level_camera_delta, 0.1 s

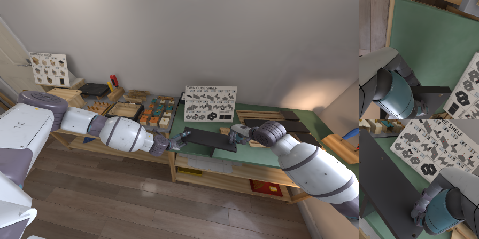R 322 602 420, 0 100 2, -17 -2 98, 0, tips 18 54 151, 30 61 153, 6 61 153. L 57 635 491, 80 -1 60, -1 -100 -1, 9, tips 21 -35 154, 27 -64 152, 7 -65 152. Base. Camera 755, 0 70 71, 100 0 0

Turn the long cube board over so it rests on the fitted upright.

R499516502499500500500t507526488i498483492m501493496 L500505503498500501491t504462487i502514494m499504498 B500500500
